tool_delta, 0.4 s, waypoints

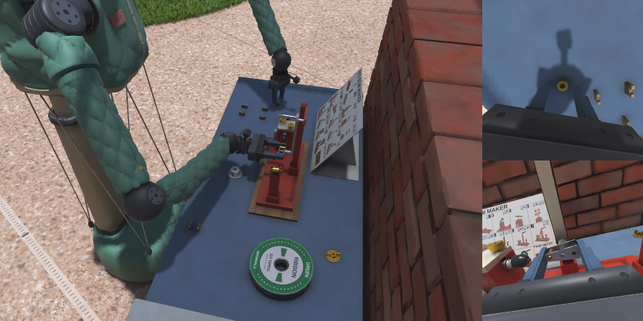R 154 997 1071, 97 0 -22, -22 0 -97, 55. L 179 1095 1548, 0 100 1, -68 0 -74, 44. Base. Camera 1131, 0 70 72, 100 0 0

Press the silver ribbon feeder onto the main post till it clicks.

R501500518500500500490 L499501521500500500500 B500500500
